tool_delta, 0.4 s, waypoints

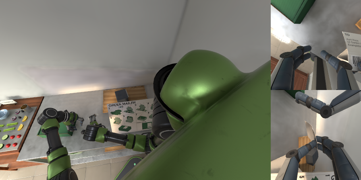R -310 771 338, -39 42 82, -18 -91 38, 0, tips 0 -5 143, 12 5 146, -12 6 146. L -415 783 277, 1 100 -8, 78 4 63, 24, tips 0 21 146, 12 -20 146, -12 -20 146. Base. Head -50 52. Camera 1835, 0 79 61, 100 0 0

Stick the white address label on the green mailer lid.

R502500500500500500500t500519490i500475484m500475485 L502498501500499500501t500500500i500500500m500500500 B538557462
